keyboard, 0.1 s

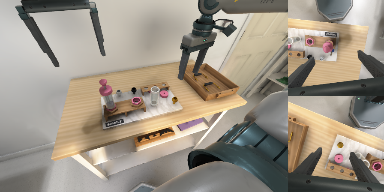R 203 290 438, 1 100 0, -87 0 -50, 82. L -201 162 342, 0 100 0, -86 0 -52, 128. Base. Camera 1392, 0 70 71, 100 0 0

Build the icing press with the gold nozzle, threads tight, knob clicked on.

R> a6 f23 x40
